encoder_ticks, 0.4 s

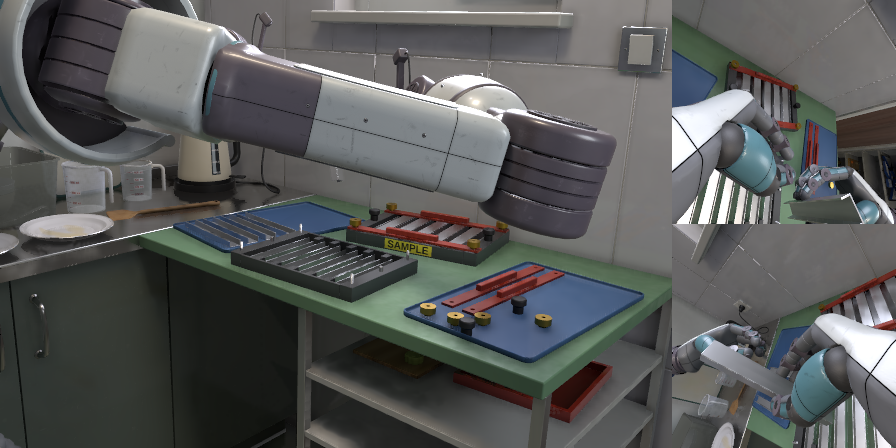R joints 96 57 -74 116 108 -30 61, 644 -1 274, -36 89 -28, 92 28 -28, 24, tips 21 36 153, 30 80 155, 6 81 154. L joints 103 63 -74 116 95 -42 94, 697 95 301, -12 -94 -33, -84 -8 53, 6, tips 21 -45 153, 30 -71 154, 6 -71 154. Torso joints 435. Base. Camera -315 -945 477, 69 67 -27, 71 -71 2
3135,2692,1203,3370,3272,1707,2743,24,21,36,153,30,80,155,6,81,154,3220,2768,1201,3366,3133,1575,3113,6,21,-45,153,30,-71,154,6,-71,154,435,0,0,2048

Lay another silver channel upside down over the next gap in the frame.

3128,2630,1251,3315,3314,1608,2511,10,22,46,151,30,75,153,6,78,153,3242,2767,1198,3333,3123,1484,2994,7,22,-45,153,30,-71,154,6,-71,154,435,0,0,2048
